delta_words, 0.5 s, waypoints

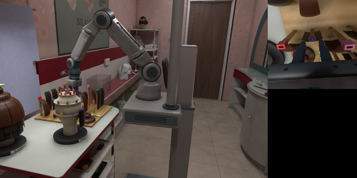R -383 406 1240, -5 100 1, 26 0 97, 29. Base. Camera 1355, 0 27 96, 100 -2 0

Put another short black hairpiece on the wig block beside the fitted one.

R right 1 down 20 B500500500
